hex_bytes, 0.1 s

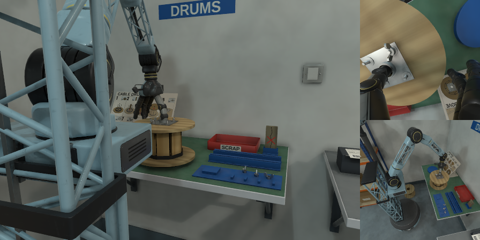R -126 231 1206, 4 100 -5, -66 7 75, 138, tips 0 -82 177, 30 112 167, 0 79 178, -30 111 167. Base. Camera 1231, 0 20 98, 100 1 0

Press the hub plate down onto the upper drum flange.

8017FE78D8008008001568008008008008107E68008008008008177F8800800800
